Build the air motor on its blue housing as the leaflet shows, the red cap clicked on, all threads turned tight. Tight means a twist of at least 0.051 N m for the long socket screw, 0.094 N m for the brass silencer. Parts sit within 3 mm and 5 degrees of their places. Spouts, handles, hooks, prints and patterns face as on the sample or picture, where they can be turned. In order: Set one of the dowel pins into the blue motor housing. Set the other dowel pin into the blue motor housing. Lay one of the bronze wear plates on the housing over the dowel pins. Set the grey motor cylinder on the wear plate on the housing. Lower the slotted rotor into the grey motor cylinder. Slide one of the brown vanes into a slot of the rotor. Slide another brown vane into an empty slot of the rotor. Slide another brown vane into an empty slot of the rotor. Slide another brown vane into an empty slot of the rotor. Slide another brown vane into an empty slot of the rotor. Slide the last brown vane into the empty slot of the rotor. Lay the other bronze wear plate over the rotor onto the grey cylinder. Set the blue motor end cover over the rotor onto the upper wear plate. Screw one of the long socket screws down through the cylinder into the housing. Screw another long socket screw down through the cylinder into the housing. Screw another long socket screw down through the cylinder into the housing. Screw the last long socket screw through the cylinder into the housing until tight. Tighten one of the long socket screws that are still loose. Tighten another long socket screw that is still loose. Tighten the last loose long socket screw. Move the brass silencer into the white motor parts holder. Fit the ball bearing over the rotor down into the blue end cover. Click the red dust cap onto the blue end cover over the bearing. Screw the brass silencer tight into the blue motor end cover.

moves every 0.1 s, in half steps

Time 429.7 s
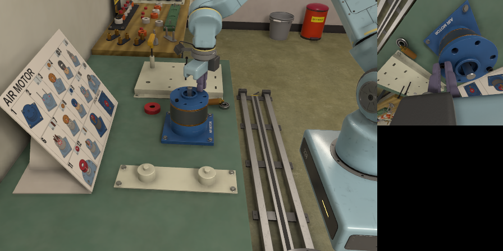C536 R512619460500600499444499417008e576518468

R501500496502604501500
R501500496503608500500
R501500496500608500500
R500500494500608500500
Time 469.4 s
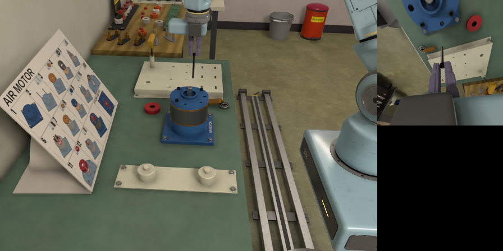C536 R507599473499600500400499504008e574506451

R510468421498408499500
R509468423498408499500
R508468420499408502500
R510472424499412502500
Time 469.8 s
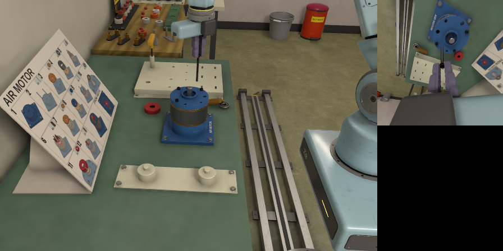C536 R509592455499600500421499438008e580500446

R509486434498422499500
R506506447498438499500
R502524467498460499500
R502532486500482500500
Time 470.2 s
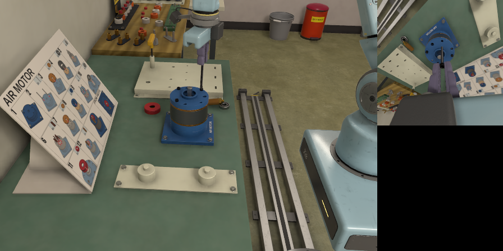C536 R511592444499600500459499409008e581499445

R500528494500494500500
R501518498
R500510500
hold
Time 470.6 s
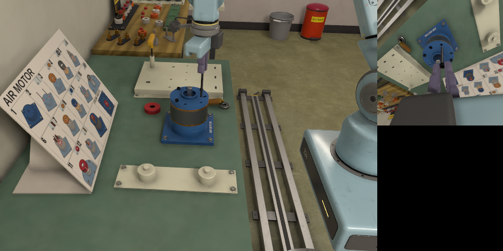C536 R511597443499600500461499408008e579501446

hold
hold
hold
R500512500503500500500
R500524500
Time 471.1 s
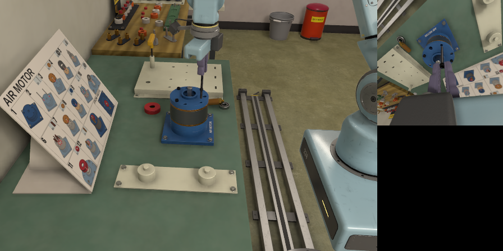C536 R511599443500600501461501408008e579501446

R500526500503500500500
R500520503
R500510500
hold
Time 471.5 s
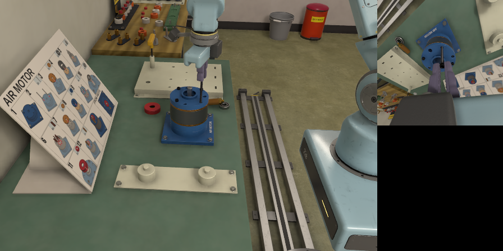C536 R511602443500600502461502408008e576502447

hold
R500518500500490500500
R500536500500476500500
R499546502500470500500
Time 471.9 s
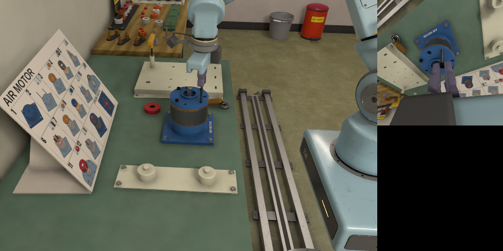C536 R511607443499600502472502404008e575504449

R498548499500468500500
R498546499500468500500
R500542500500472500500
R500532500500484500500
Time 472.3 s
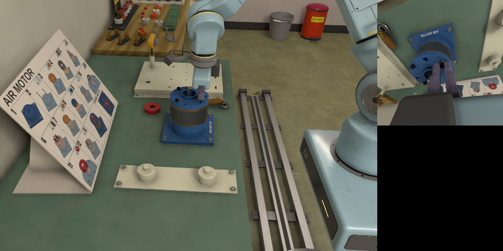C536 R511617443499600502494502400008e570510454

R500522500
R500510500
hold
hold
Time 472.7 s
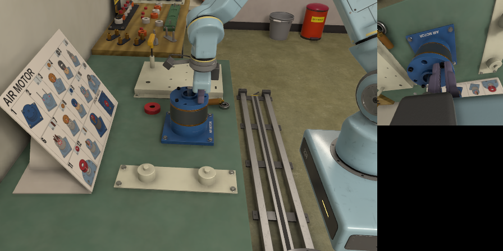C536 R510619443499600502495502400008e568511455

R501502498499524502500
R503502500499552502500e498496490
R504502498499578502500
R504502498500598503500
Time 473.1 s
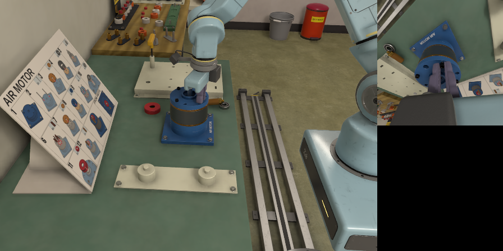C536 R511619443499600501452501412008e568510453

R504502495500606503500
R504502495499610502500
R502502494499610502500
R502502494499612502500
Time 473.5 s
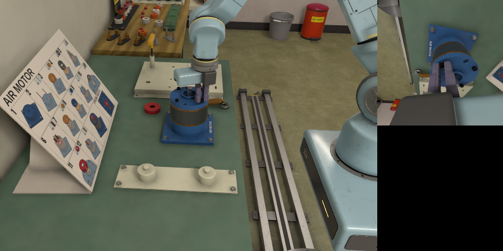C536 R511619443499600502403499476008e565506445

R500502494499614502500
R500502494500616503500
R498502493500616503500
R497502495499616502500
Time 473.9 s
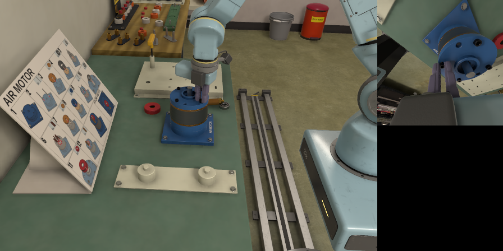C536 R511619442499600502419498559008e562504437

R497502495497618503500
R495502496499618504500
R495502496500616503500
R494502498499618502500
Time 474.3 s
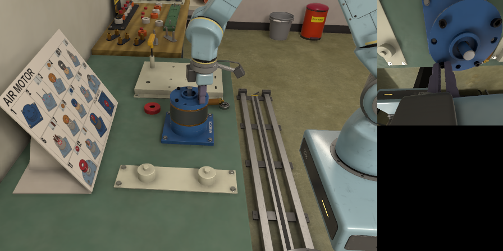C536 R511619441499600502495498600008e559502428

R494502498499618502500
R494502500499616502500
R494502500497618503500e484502473
R496502502499618504500
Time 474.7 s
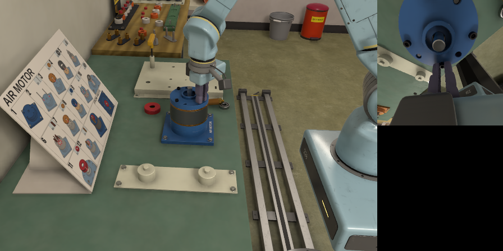C536 R510619442499600502575500567008e555503421

R496502502500616503500
R497502503499616502500
R497502503497618503500
R499502504499616504500
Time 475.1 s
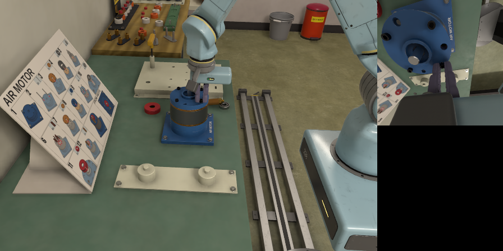C536 R509619442499600502599501485008e551503413

R500502503499616504500
R500502503497618503500
R503502503497616503500
R503502503499616504500e482512466
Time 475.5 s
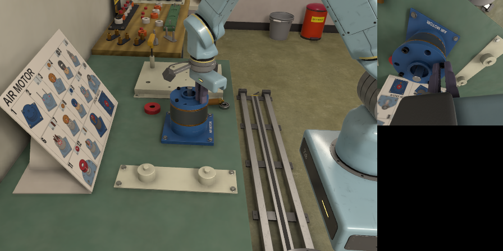C536 R510620443499600502551502414008e546506404

R504502501500616503500
R503502500499616502500
R504504498497618503500
R504504498499618504500
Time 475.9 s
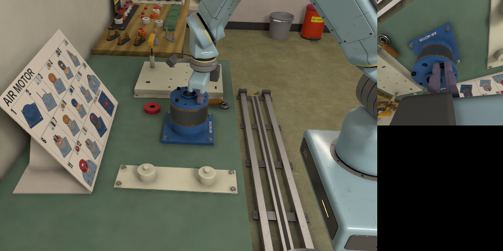C536 R511620443499600502466501406008e541510395

R503502497500602503500e480522459
R503502497500580503510
R501502498499550502506
R500502497500520500500
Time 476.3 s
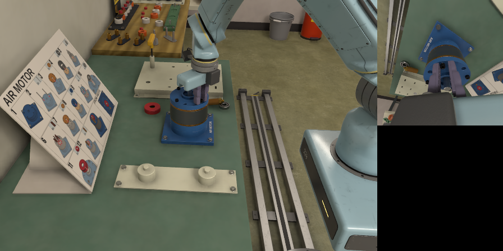C536 R511620443499600502425500434014e538514388

hold
hold
hold
R499500502497474500500
R499500504494446498500
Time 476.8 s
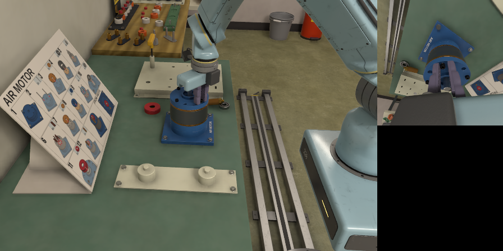C536 R511620443499600502430500429014e538513389

R498500506496418499500
R495500503498396499500
R493498502500386500500
R492498501500384500500
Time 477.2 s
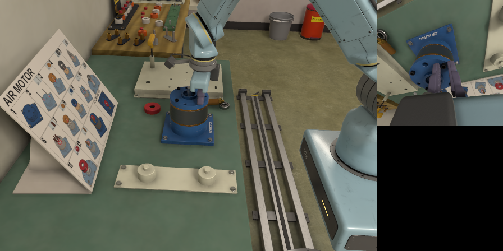C536 R510620444500600500496500400014e542509399

R494498498500386500500
R495498496500386500500
R495498496500384500500
R494498495500386500500
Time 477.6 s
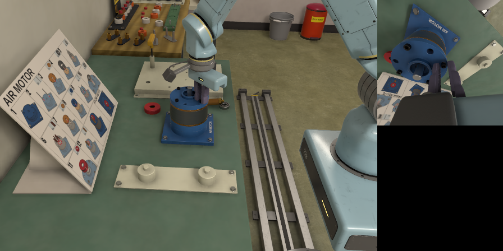C536 R509619443499600500575501434014e547505408

R497500495500386500500
R498500493500384500500
R501500493500384500500
R501500493500388500500
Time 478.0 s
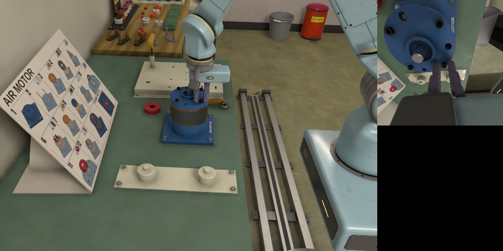C536 R509619442499600500599501516014e551503416

R504500493500386500500
R505500494500384500500e521496540
R505500497500382500500e520498541
R505500497500386500500
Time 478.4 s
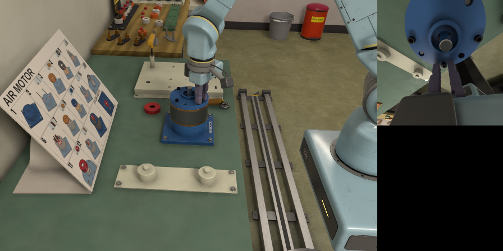C536 R509619441499600499550501587014e556503424

R505500497500386500500
R508500499500386500500
R509500502500386500500
R507500504500386500500
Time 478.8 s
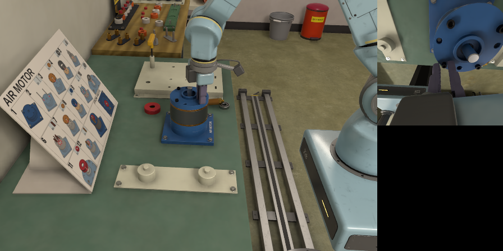C536 R511619441500600499464500593014e560503432

R505500504500388500500
R505500504500386500500
R505500507500384500500
R503502508500386500500
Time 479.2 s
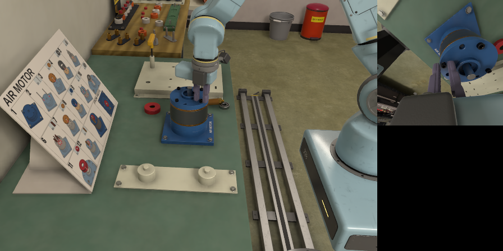C536 R512619442500600500405500532014e563504439

R501500508499386502500
R498500506499388502500
R498500506500392500500e516518543
R498500506500390500500
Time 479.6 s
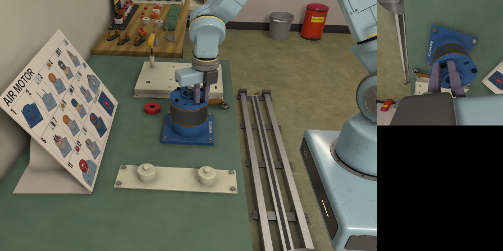C536 R512619443499600500414499449014e567507449

R496500505500394500500
R495502503500394500500e512526545
R494502500500406500500e513530549
R496500499500428500486
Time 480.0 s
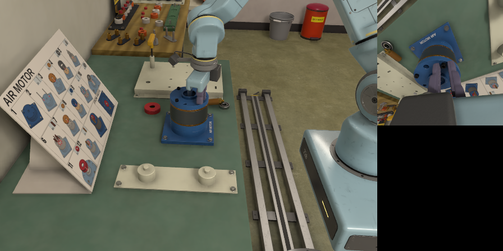C536 R511619444499600500474500403014e570513458

R495500496500454500500
hold
hold
R498500499500500500500
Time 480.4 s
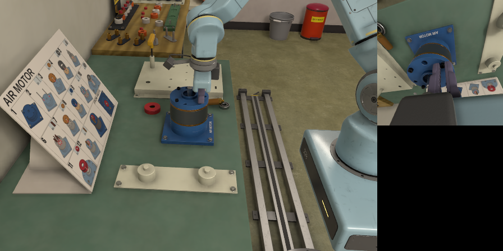C536 R511619443499600500495500400009e570514460

hold
hold
R500500500500526500500
R501500498500554500500
